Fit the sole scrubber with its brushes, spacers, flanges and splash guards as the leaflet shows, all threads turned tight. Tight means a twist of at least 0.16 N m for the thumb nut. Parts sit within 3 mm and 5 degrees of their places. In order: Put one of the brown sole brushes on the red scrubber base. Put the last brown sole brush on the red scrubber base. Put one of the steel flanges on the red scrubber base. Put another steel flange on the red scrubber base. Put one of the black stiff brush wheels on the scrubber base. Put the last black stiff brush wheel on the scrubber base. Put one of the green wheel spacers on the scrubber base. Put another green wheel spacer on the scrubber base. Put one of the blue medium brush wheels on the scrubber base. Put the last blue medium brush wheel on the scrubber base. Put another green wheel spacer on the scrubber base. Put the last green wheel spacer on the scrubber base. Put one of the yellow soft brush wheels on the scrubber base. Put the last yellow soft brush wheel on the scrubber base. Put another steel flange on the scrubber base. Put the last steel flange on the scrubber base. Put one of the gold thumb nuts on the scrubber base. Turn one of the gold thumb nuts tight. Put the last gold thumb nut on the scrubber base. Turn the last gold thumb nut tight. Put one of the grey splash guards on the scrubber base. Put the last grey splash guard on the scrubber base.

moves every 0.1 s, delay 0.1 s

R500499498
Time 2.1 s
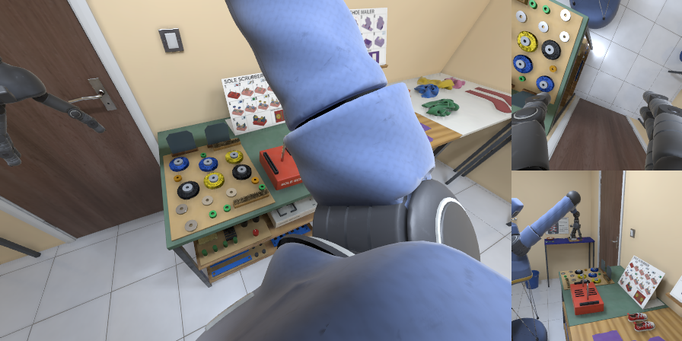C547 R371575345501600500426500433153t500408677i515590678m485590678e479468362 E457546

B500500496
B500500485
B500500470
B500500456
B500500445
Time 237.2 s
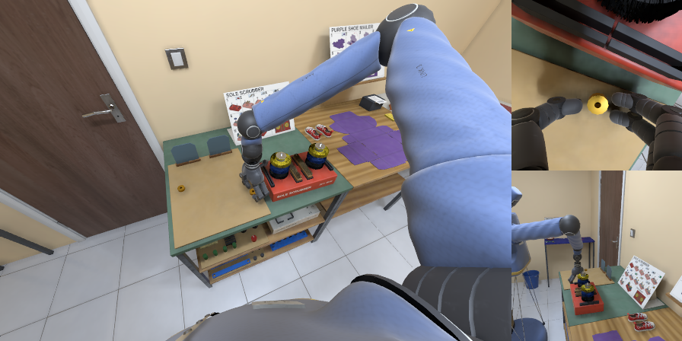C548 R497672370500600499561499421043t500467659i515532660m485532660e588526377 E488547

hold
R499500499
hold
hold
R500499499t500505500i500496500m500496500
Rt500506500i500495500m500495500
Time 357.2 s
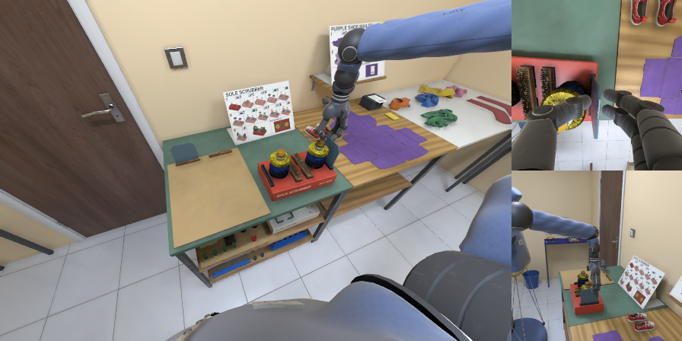C548 R585627415506600502595494532019t500479676i515520678m485520678e649508336 E488547

R496497500
hold
R497498498
R497498498
R497498498
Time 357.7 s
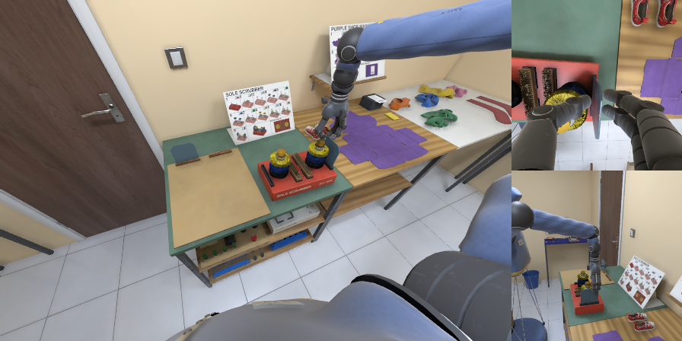C548 R584627415506600502595494532019t500479676i515520678m485520678e648508336 E488547

R497498498
R497498498
R497498498
R497499498
R497498498
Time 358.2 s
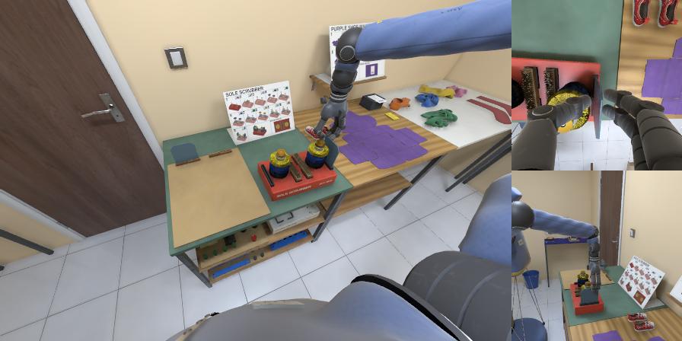C548 R582627415506600502595494532019t500479676i515520678m485520678e648508337 E488547

R497498498
R497498498
hold
R498498499
R498498499
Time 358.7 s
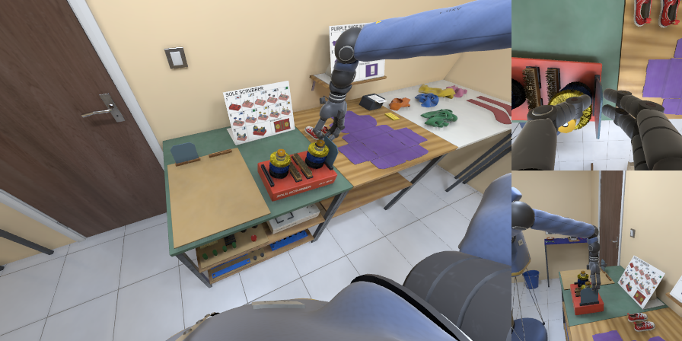C548 R581627414506600502595494532019t500479676i515520678m485520678e647508337 E488547

hold
R498498498
hold
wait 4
R498499499
hold
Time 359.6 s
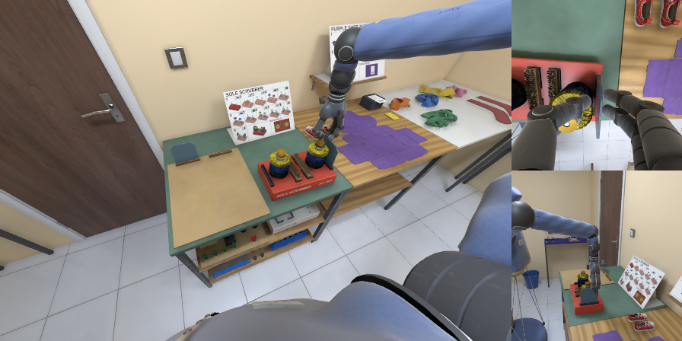C548 R581627414506600502595494532019t500479676i515520678m485520678e647507337 E488547

hold
R499498498
hold
hold
R500497499
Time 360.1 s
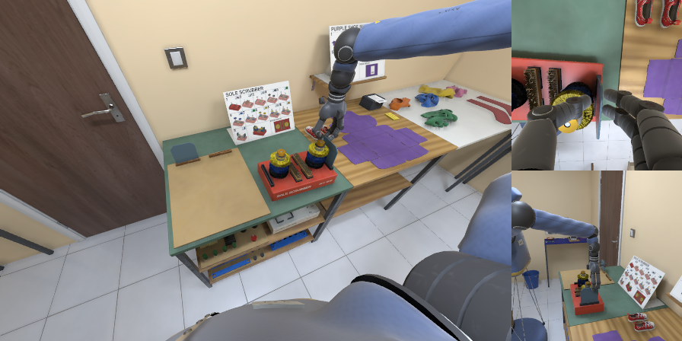C548 R581627414506600502595494532019t500479676i515520678m485520678e647508337 E488547

R501495500e499497500
R502490500
R501485500
R501484499
R500484499
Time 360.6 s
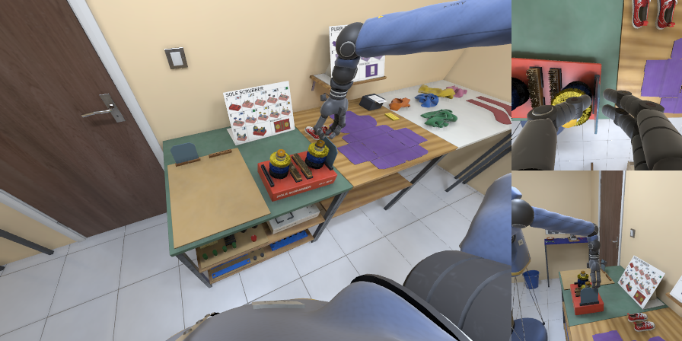C548 R581623415506600502595494532019t500479676i515520678m485520678e647506336 E488547

R500489499
R499494499
hold
hold
R498491498
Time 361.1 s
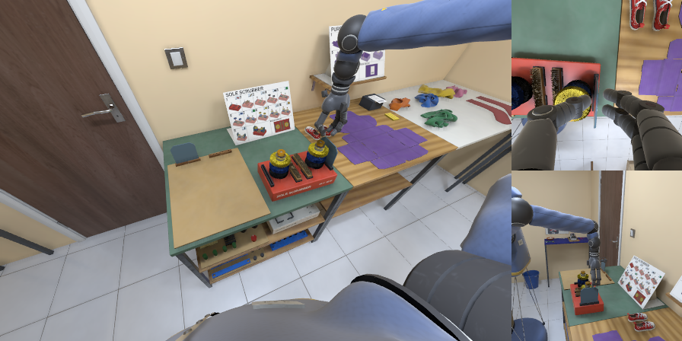C548 R582620415506600502595494532019t500479676i515520678m485520678e647504335 E488547

R494484499
R480480500
R465482500500501500500e477487514
R453488502500504499500e470488520
R447495502500506500500e464492525
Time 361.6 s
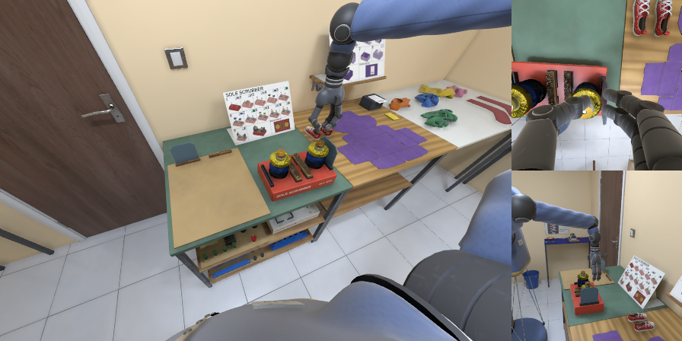C548 R572612415506600502595494531019t500479676i515520678m485520678e642500338 E488547

R444501502500509500500
R445503502500511500500
R445504502500514501500
R445505502500516501500e461503525
R445505502500518501500
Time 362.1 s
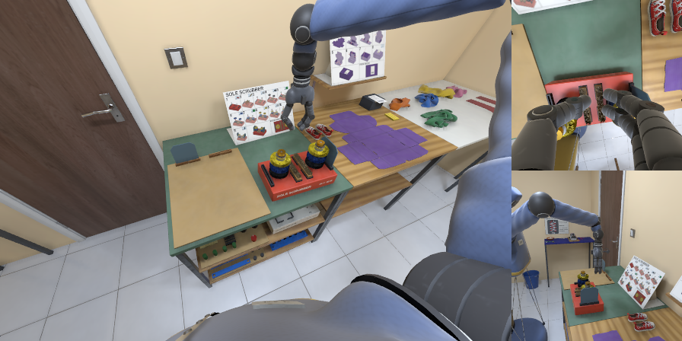C548 R543614417507600500599493511019t500479676i515520678m485520678e622497351 E488547

R445504502501519500500
R446505502501519500500
R447505502500519501500
R446505502500519501500e454500516
R446505502500519501500e450493512
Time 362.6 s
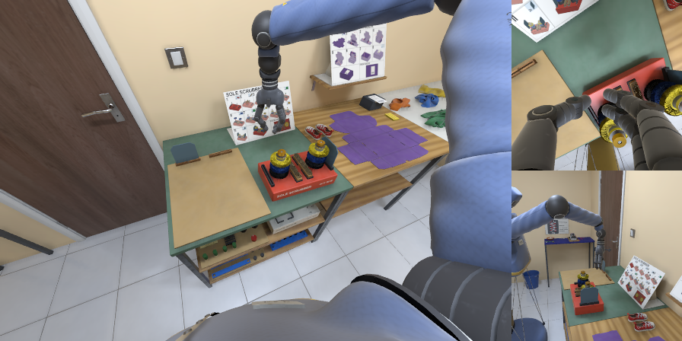C548 R512618419506600497596493473019t500479676i515520678m485520678e595499365 E488547

R445504502501519500500e451500513
R446504502501519500500e456511515
R447505502500519501500e458515514
R447505503500519501500
R447505502500519500500e452510508
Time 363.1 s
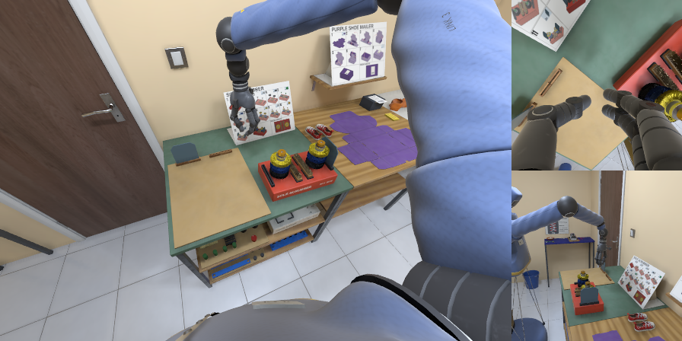C548 R487621421505600495583493444019t500479676i515520678m485520678e575500371 E488547

R445504502501519500500e449504504
R445504501501519500500e451508504
R446505502501519501500e454515505
R447506502501518501500e454520505
R446506502500517501500e450520502
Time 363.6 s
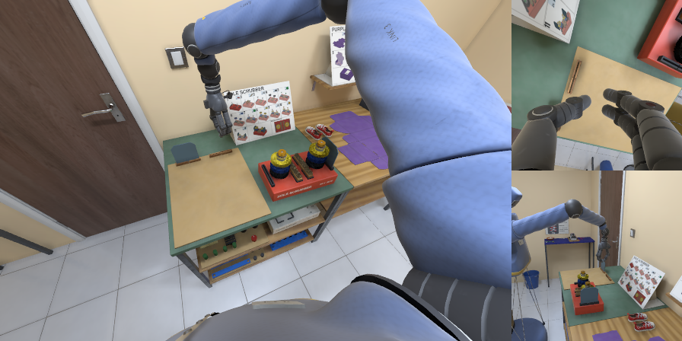C548 R459624424504600494558493419019t500479676i515520678m485520678e549504374 E488547

R445505502500516500500e444511495
R444505502501513500500e442510492
R444505502501510500500e443515491
R447508502501507500500
R452512502501505500500
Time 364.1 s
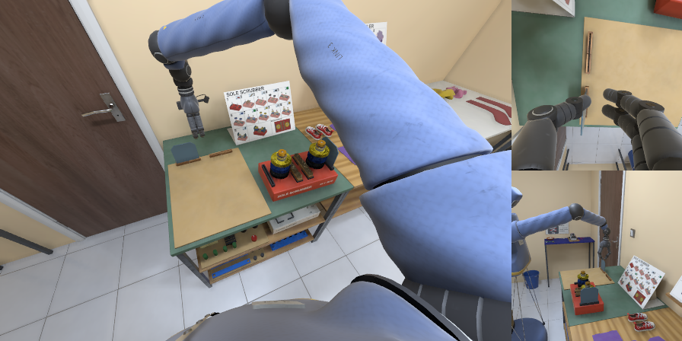C548 R430628426503600493537492407019t500479676i515520678m485520678e521511372 E488547

R460515501
R476515500501501501500
R490513499
R499507500
hold
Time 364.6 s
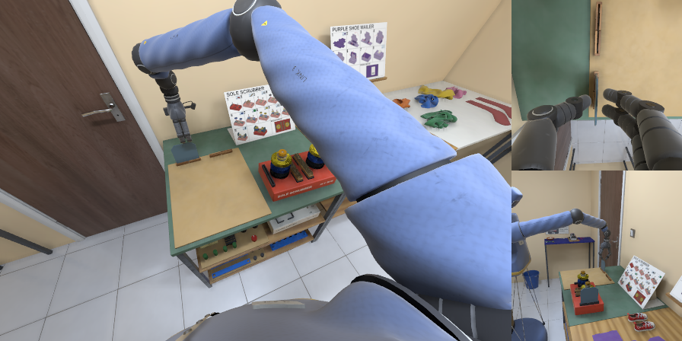C548 R416635426502600493534493406019t500479676i515520678m485520678e502520368 E488547

hold
hold
hold
R501500499499499500500
R502502499498499499500
R502503499498499499500
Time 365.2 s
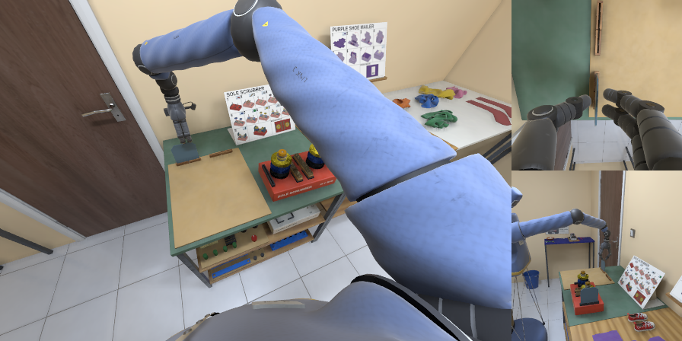C548 R416636427502600493534493406019t500479676i515520678m485520678e503521369 E488547

R501503499499499499500
R501503499
R500504498
R500504498
R499504498
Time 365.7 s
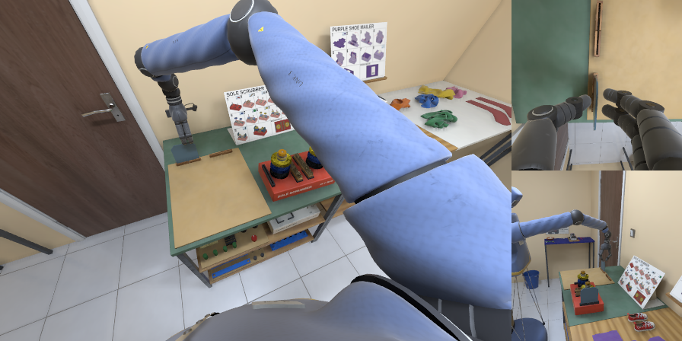C548 R417638427503600491535491407019t500479676i515520678m485520678e501523368 E488547

R500504498
R500505498
R500505499
R500504499
R500504499
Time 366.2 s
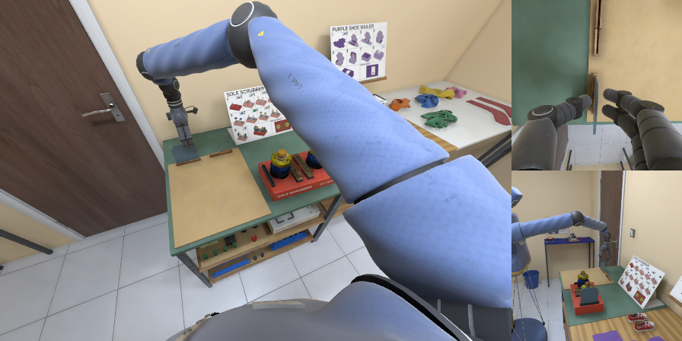C548 R417641426503600491535491407019t500479676i515520678m485520678e501525369 E488547

R500504498
hold
hold
hold
Rt500504500i500496500m500496500
hold
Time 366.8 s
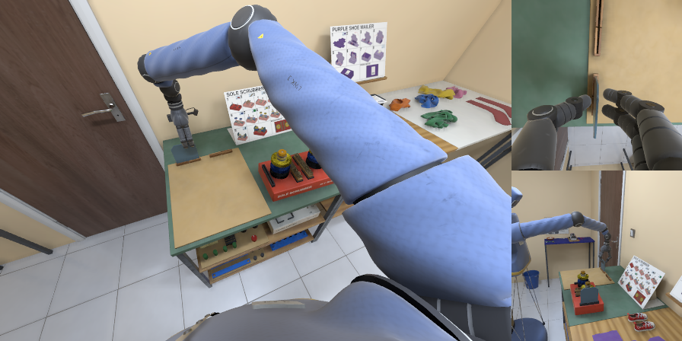C548 R417643426503600491535491407019t500479676i515520678m485520678e501526369 E488547

Rt500504500i500496500
Rt500504500i500496500m500496500
Rt500504500i500496500m500496500
Rt500504500i500496500m500496500
Rt500504500i500496500m500496500
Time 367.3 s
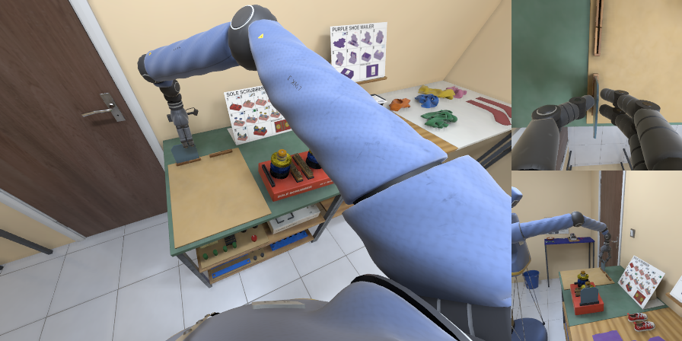C548 R417643426503600491535491407008t500485676i515515678m485515678e501526369 E488547

Rt500504500i500496500m500496500
Rt500504500i500496500m500496500
Rt500502499i500498499m500498499
Rt500509496i500493497m500493497
R500500499t500516491i500488494m500488494
R499497499t500518491i500486494m500487494
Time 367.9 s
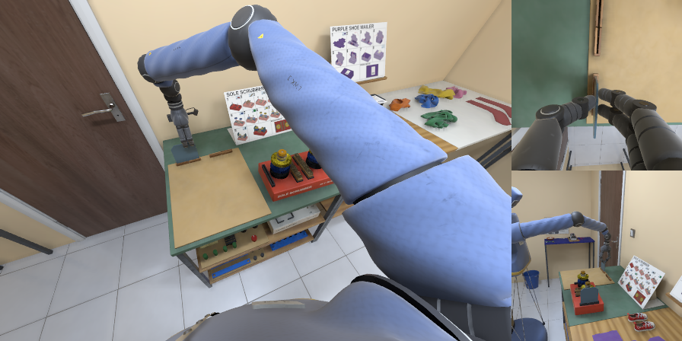C548 R417643426503600491535491407000t500489676i515511678m485511678e501526369 E488547

R499491499t500518491m500486494
R500483498
R502478497
R511473493
R524471486500502500500
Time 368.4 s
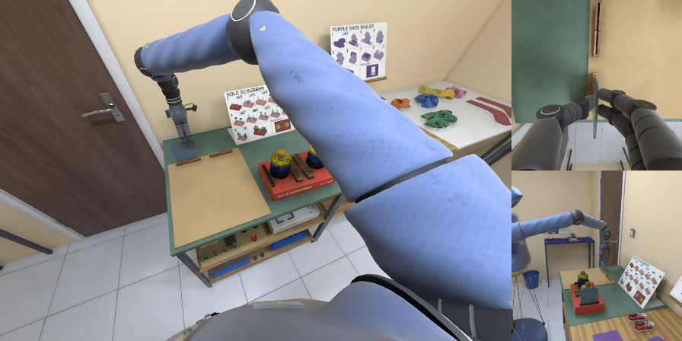C548 R417636426503600491535491407000t500490676i515510677m485510677e502522368 E488547

R537473480501507501500
R544478475501513501500e564480514
R544484475502517501500e560477508
R538488477502519501500e551481504
R533491479502520500500e545490504
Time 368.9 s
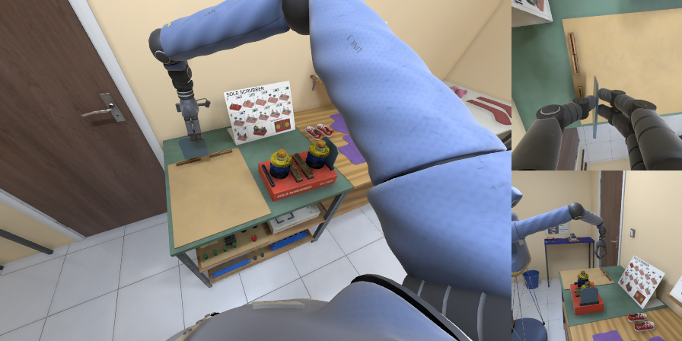C548 R436625415500600495517495401000t500490676i515510677m485510677e529509373 E488547

R530493480502520500500
R529493482503520500500
R530493482503520499500
R530493481503520499500e530493498
R529493481503520499500e525482493
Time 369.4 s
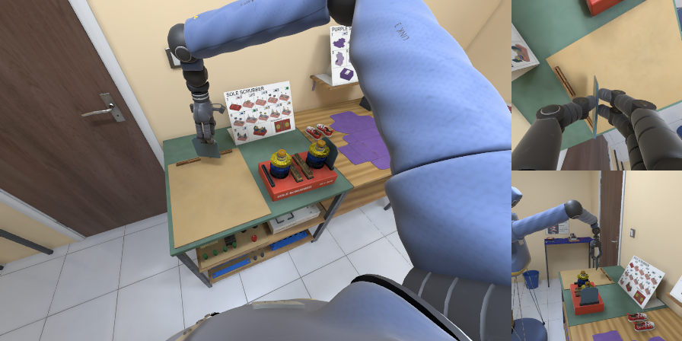C548 R453622406499600501480501402000t500490676i515510677m485510677e552505374 E488547

R529492481503520499500e523482492
R529492482502519498500
R529494482502519498500
R528493482503520498500e519488493
R529493482503520498500e514479489
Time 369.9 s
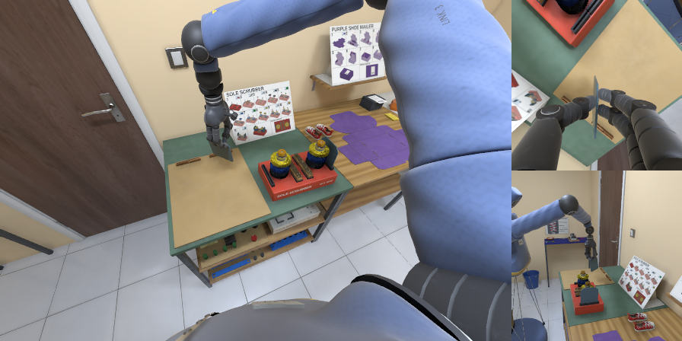C548 R468619397503600507446507416000t500490676i515510677m485510677e566498371 E488547

R529492481502520497500e515483490
R529493481502519497500e516491494
R528493482502519497500e511484490
R530493482502520497500e510479487
R531493480501520497500e513485489
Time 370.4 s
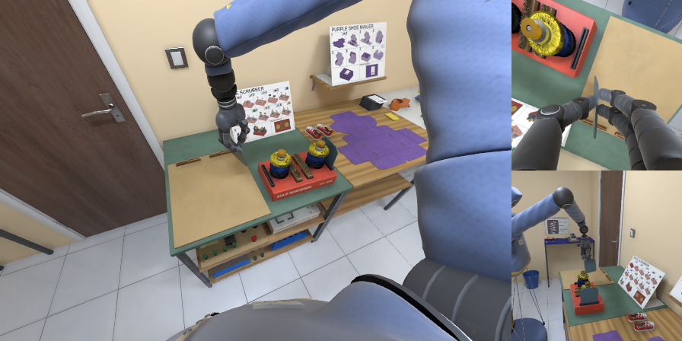C548 R484616387510599510421514441000t500490676i515510677m485510677e574488365 E488547

R536494478501519497500e521493492
R543496475501517497500e527495491
R543502475501513497500e524487486
R535509479500508498500e518490489
R523515485e511502498
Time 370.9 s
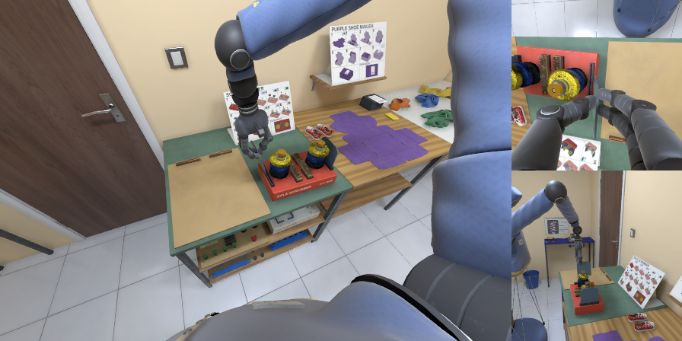C548 R505615376517598508408519467000t500490676i515510677m485510677e585481358 E488547

R510518493499501499500e505511506
R502514498
R499506499
hold
hold
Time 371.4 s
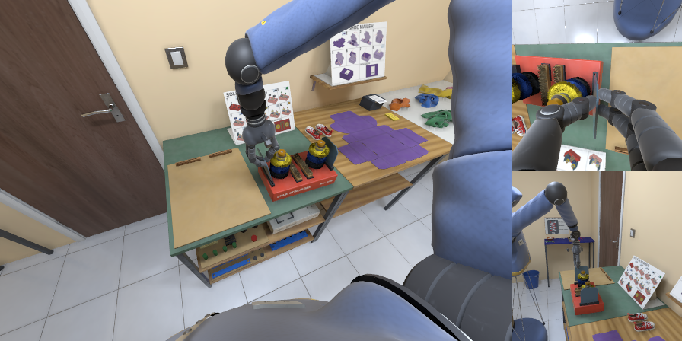C548 R509622373518598507407519468000t500490676i515510677m485510677e588483359 E488547

hold
R500500499
R502502499
R502502499500500499500
R501502499
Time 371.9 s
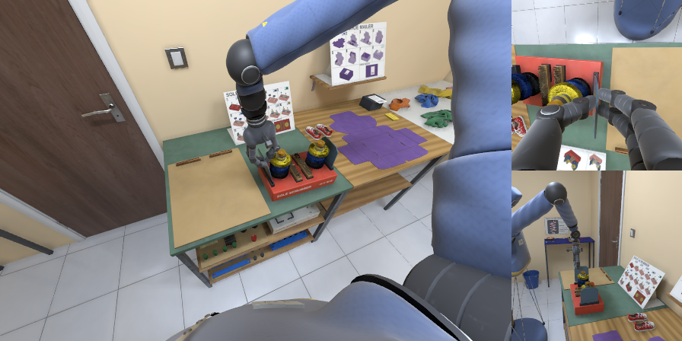C548 R510623373518598507407519468000t500490676i515510677m485510677e588483359 E488547

R499501498
R499501498
R499501499
R499501499
R499501499
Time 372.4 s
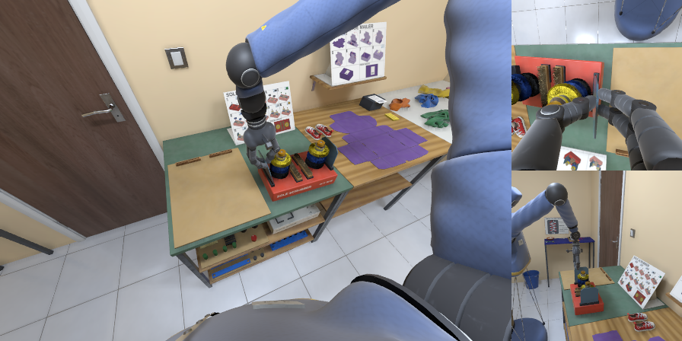C548 R510624373519598507407520468000t500490676i515510677m485510677e587484360 E488547

R499501499
R499498499
hold
hold
hold
hold
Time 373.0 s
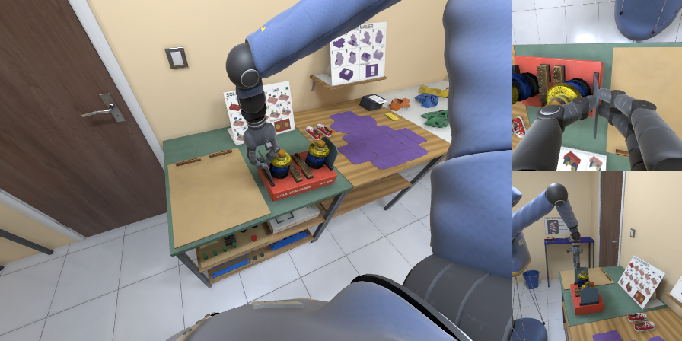C548 R510625373519598507407520468000t500490676i515510677m485510677e587484360 E488547

hold
R499499498500500503500
R500499498499500505500
R501498499498500507500
R501499500497500507500
R505500501497500508500
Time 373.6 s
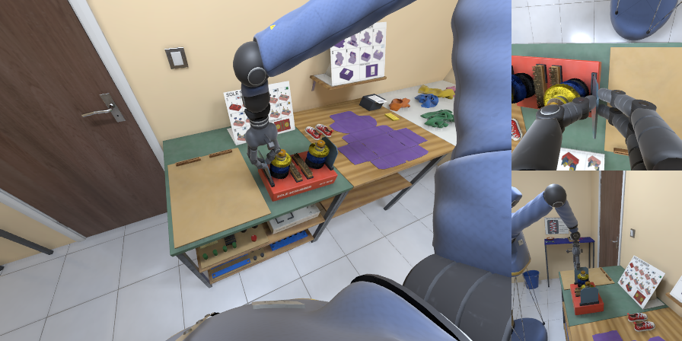C548 R510625373511599505406512468000t500490676i515510677m485510677e597487359 E488547

R510501502497500509500
R517501504497499510500t500516492i500485493
R519501505497498510500
R513500504498498507500e534514489
hold
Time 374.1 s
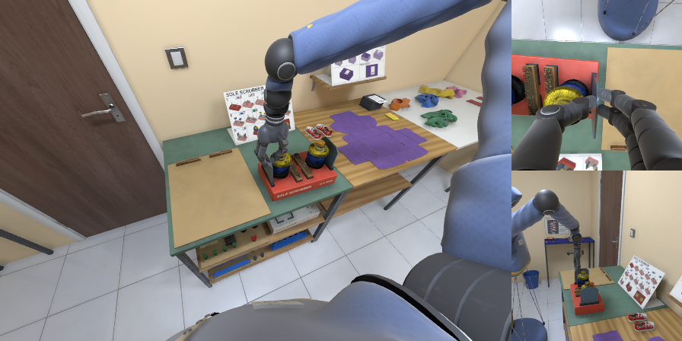C548 R516626375496600500406497467000t500490676i515510677m485510677e617495354 E488547

R497498499500500500500
hold
Rt500514494i500488495m500489495
R500500499t500510496i500491497m500492497
R499501499t500507497i500493497m500494497
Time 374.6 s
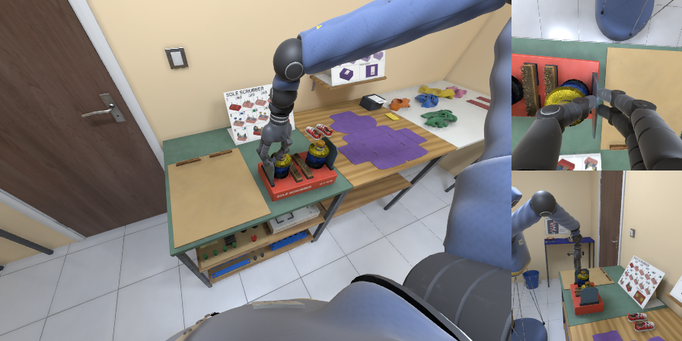C548 R517626375494600499406494466000t500490676i515510677m485510677e619496353 E488547

R499502499t500506498i500494498m500495498
R499501499t500504498i500495498m500496498
R499501498t500504499i500496499m500497499
R500501498t500503499i500497499m500498499
R500501499t500503499
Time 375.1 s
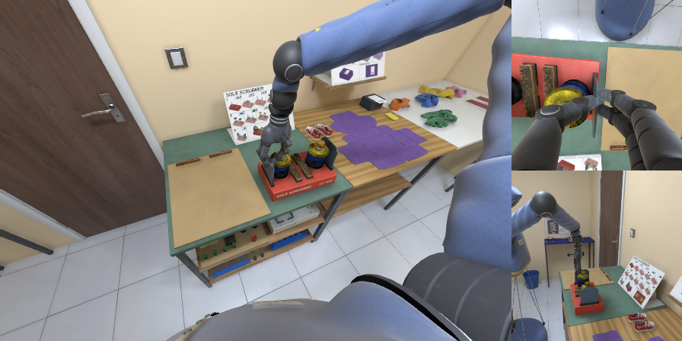C548 R517627375494600499406494466000t500488676i515511678m485511678e619497353 E488547

Rt500502499
Ri500497499m500498499
hold
Rt500502499i500498499m500499499
Rt500501500i500499500m500499500
Rt500499500i500501500m500501500
Rt500498500i500502500m500502500
Rt500496500i500504500m500504500
Rt500495500i500505500m500505500
